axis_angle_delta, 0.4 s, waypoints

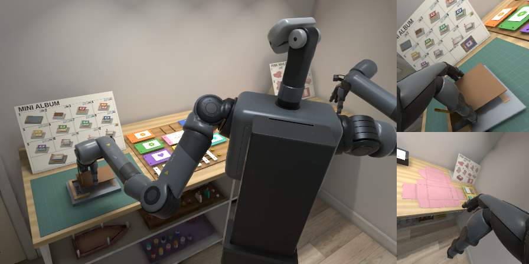R 538 -282 338, 0 0 -100, 100 0 0, 96, tips 17 -13 122, 29 106 123, 6 107 125, -18 107 121. L 79 679 62, -1 -2 -100, -72 -70 2, 93, tips 17 8 123, 29 -102 125, 6 -101 125, -13 -42 57. Base. Camera -700 115 847, 84 15 -52, 21 -97 7

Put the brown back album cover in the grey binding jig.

right position: 0.0 0.0 0.0
left position: -1.0 -0.3 -1.8; rotation: -0.76 0.38 -0.53 1.9; gripper: 7.8; thumb: 0.0 -0.9 0.2; index: 0.0 0.4 0.1; middle: 0.0 0.4 0.1; ring: 0.0 0.1 0.1
base: 0.0 0.0 0.0
